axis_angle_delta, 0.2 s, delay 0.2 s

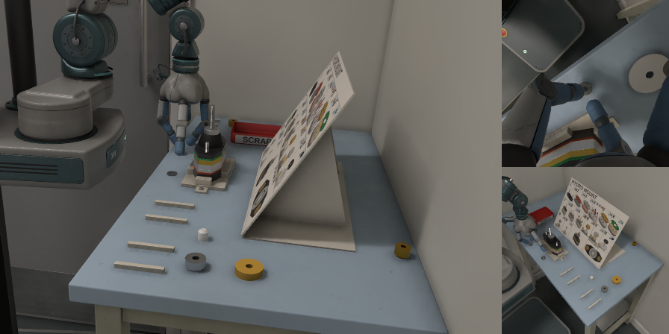R 301 148 39, 0 0 -100, 100 2 0, 12, tips 0 -15 157, 124 0 138, 0 15 157, -124 0 138. Base. Camera 395 -987 430, 6 93 -37, 100 -3 7

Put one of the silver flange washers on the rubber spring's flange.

position: 0.1 0.0 -2.3; rotation: 0.13 -0.96 -0.26 0.1; gripper: 1.2; thumb: 0.0 0.0 0.0; index: 0.0 0.0 0.0; middle: 0.0 0.0 0.1; ring: 0.0 0.0 0.0
base: 0.0 0.0 0.0
